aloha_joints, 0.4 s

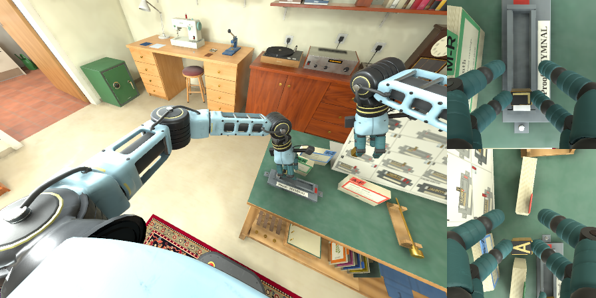R joints 109 21 -113 64 -89 102 38, 582 -245 218, 0 -47 -88, -100 1 0, 32, tips 19 -24 131, 19 24 131, -19 18 131, -19 -17 131. L joints 80 15 -91 74 -83 60 -126, 513 -72 73, -1 -46 -89, -100 2 0, 32, tips 19 24 131, 19 -24 131, -19 -18 130, -19 17 131. Torso joints 666. Base. Head 24 49. Camera 126 32 567, 59 27 -76, 41 -91 0
[1.390, 0.258, -1.596, 1.300, -1.448, 1.046, -2.193, 0.29, 0.019, 0.024, 0.131, 0.019, -0.024, 0.131, -0.019, -0.018, 0.130, -0.019, 0.017, 0.131, 1.900, 0.362, -1.965, 1.111, -1.557, 1.777, 0.656, 0.29, 0.019, -0.024, 0.131, 0.019, 0.024, 0.131, -0.019, 0.018, 0.131, -0.019, -0.017, 0.131, 0.666, 0.000, 0.000, 0.000, 0.428, 0.857]

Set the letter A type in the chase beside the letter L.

[1.348, 0.252, -1.606, 1.269, -1.455, 1.016, -2.250, 0.28, 0.019, 0.024, 0.131, 0.019, -0.024, 0.131, -0.019, -0.004, 0.124, -0.019, 0.003, 0.126, 1.900, 0.362, -1.965, 1.111, -1.557, 1.777, 0.656, 0.29, 0.019, -0.025, 0.131, 0.019, 0.024, 0.130, -0.019, 0.003, 0.126, -0.019, -0.003, 0.126, 0.666, 0.000, 0.000, 0.000, 0.426, 0.857]
